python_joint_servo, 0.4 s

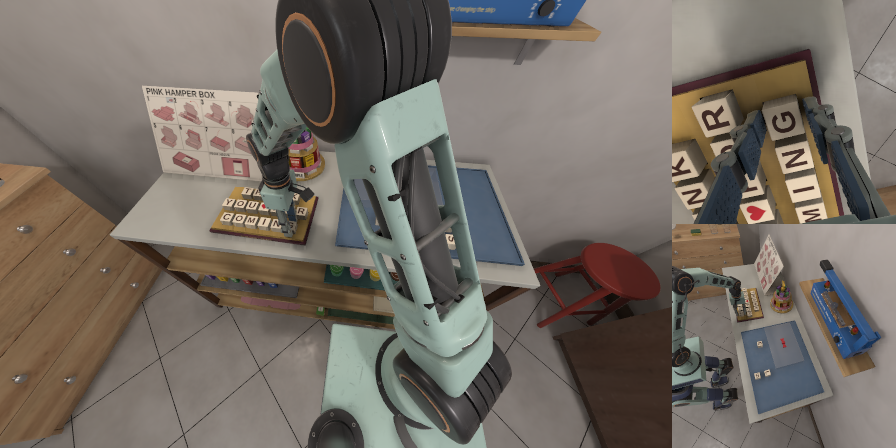R joints -45 31 -2 104 2 46 134, 381 336 869, 0 0 -100, -100 3 0, 43. Torso joints 304. Base. Camera -7 144 1431, 59 7 -81, 12 -99 0
arm.servo_j([-0.793, 0.537, -0.038, 1.813, 0.028, 0.795, 2.343])
arm.gripper.move(0.043)
torso.move(0.304)
base.move(0.000, 0.000, 0.000)

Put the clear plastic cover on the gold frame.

arm.servo_j([-0.755, 0.460, -0.050, 1.787, 0.029, 0.897, 2.295])
